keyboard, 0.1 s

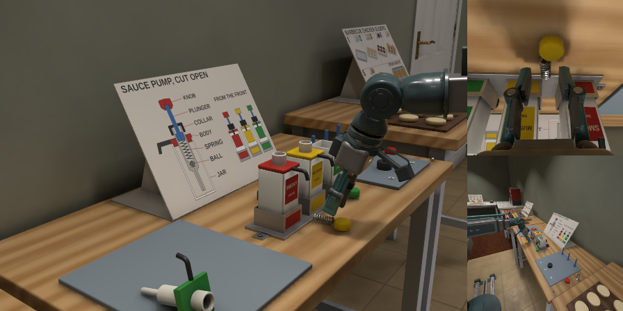R 195 375 904, -27 95 17, -53 0 -85, 36. Base. Camera 425, 0 29 96, 100 1 0

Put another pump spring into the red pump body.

-
